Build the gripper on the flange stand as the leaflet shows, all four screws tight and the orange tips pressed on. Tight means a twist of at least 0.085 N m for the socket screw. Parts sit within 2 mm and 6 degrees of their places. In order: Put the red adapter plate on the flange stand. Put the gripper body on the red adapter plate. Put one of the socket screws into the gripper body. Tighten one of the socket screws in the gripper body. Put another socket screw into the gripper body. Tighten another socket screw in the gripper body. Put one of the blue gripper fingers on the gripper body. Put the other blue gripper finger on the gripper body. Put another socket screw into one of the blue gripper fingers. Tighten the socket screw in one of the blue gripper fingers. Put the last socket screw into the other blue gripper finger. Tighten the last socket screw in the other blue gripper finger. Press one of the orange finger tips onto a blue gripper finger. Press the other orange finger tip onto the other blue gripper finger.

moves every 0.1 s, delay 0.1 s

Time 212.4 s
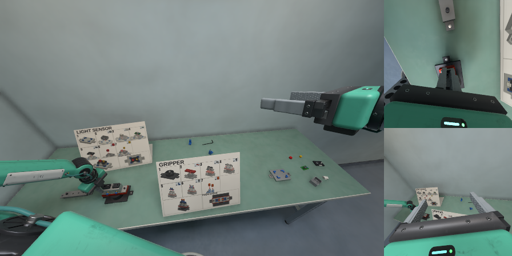C539 R547531316448531580585510551110e638582275 L376675331500600501529499596009e343554274 E515540

hold
hold
L501499497500474500515
L501499496500449500505
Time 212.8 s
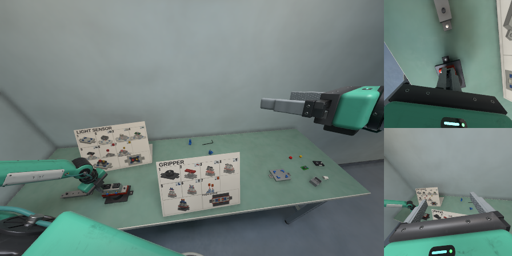C539 R547531316448531580585510551110e638582275 L376675331500600502532499595009e343554274 E515540

L502499495500439500500
L501499495500443499500
L501499497500463499500
L501499498500485500500
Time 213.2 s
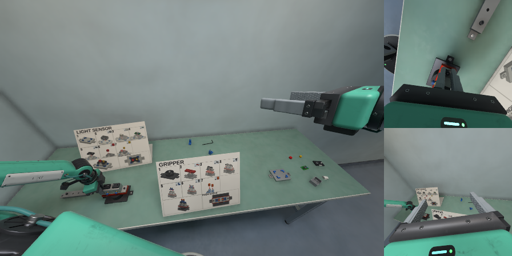C539 R547531316448531580585510551110e638582275 L376675330500600501456499590014e343553274 E515540

hold
hold
hold
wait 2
L500499500500525500486
